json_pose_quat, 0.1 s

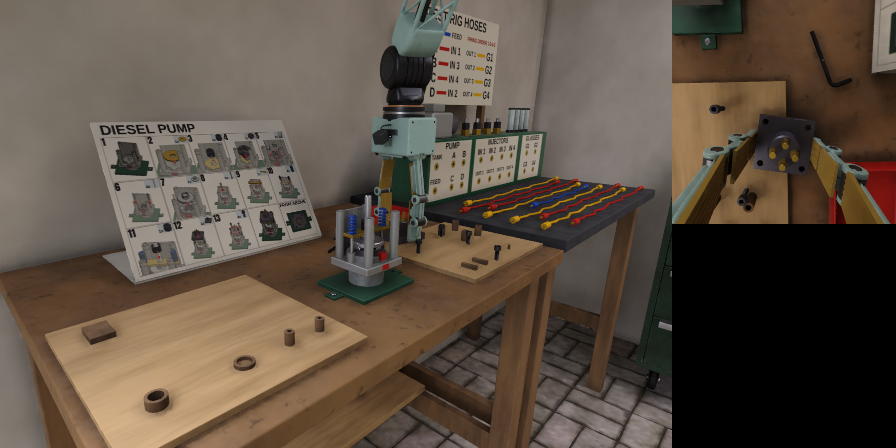R 728 -302 28, 0 0 -100, 99 -13 0, 83. Camera 141 435 283, 71 -65 -26, -68 -74 1
{"arm": {"position": [0.728, -0.302, 0.028], "rotation": [0.001, -0.752, -0.659, 0.002], "gripper": 0.083}}

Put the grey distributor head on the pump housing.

{"arm": {"position": [0.726, -0.296, 0.059], "rotation": [-0.001, -0.751, -0.660, 0.000], "gripper": 0.074}}
